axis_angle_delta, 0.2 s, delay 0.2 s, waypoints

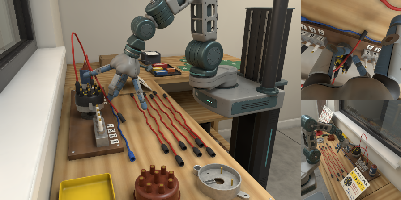R 581 78 966, 42 -13 -90, 54 83 14, 18, tips 0 -18 157, 124 0 138, 0 18 157, -124 0 138. Base. Camera 755 963 1283, -32 -88 -36, -94 34 -2

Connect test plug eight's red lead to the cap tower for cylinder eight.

position: 0.8 -0.2 -1.3; rotation: 0.12 -0.99 0.06 0.3; gripper: 1.6; thumb: 0.0 0.2 -0.1; index: 0.0 0.0 0.0; middle: 0.0 -0.2 0.0; ring: 0.0 0.0 0.0
base: 0.0 0.0 0.0
